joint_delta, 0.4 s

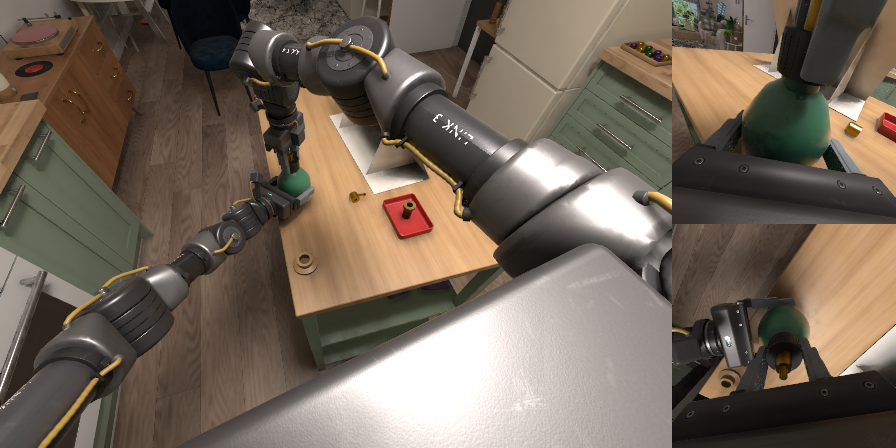R joints 93 -2 -123 34 -73 29 -93, 679 -151 135, 0 0 -100, 68 -74 0, 43. L joints 51 -4 -80 41 1 12 -128, 683 -158 46, 53 -82 -22, -84 -54 0, 92. Torso joints 826. Base. Head -24 55. Camera 117 -30 652, 53 -24 -82, -41 -91 0

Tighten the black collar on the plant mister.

R495500519489489485984490 L501500500501499498501490 T499 B500500500
